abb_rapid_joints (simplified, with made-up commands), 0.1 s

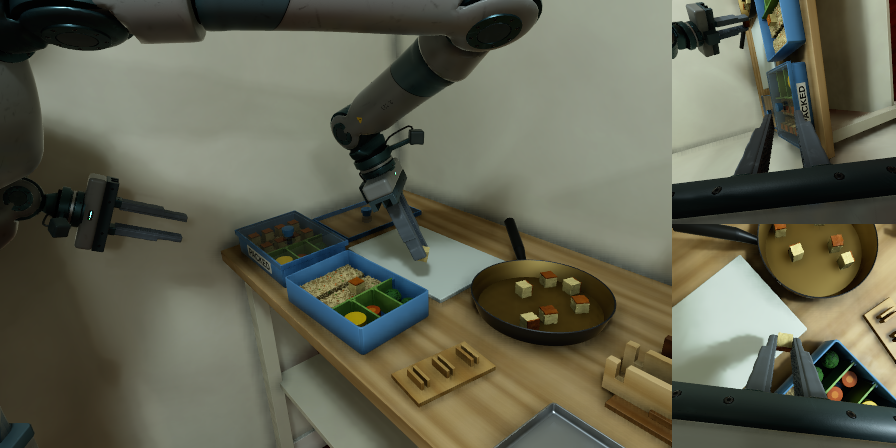R joints 66 81 -104 116 -127 78 148, 366 -596 89, -8 -39 -92, -98 19 0, 21. L joints -7 8 -42 131 21 -59 74, 375 -139 158, 42 -79 -44, -25 37 -90, 30. Torso joints 866. Base. Camera -441 -532 512, 91 10 -41, 7 -99 -9
T_ROB_R: MoveAbsJ [65.9,81.2,-104.0,116.2,-126.6,78.0,148.2], v10, fine, tool0;
T_ROB_R: g_MoveTo 20.7;
T_ROB_L: MoveAbsJ [-7.0,8.5,-42.4,130.7,20.7,-58.6,74.1], v10, fine, tool0;
T_ROB_L: g_MoveTo 30.0;
Set_torso [865.7];
Set_base [0.0,0.0,0.0];

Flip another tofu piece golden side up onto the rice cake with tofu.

T_ROB_R: MoveAbsJ [65.8,88.4,-102.5,118.1,-115.5,62.6,128.0], v300, fine, tool0;
T_ROB_R: g_MoveTo 20.2;
T_ROB_L: MoveAbsJ [-6.9,8.4,-42.4,130.6,20.7,-58.7,74.2], v10, fine, tool0;
Set_base [0.0,0.1,0.0];
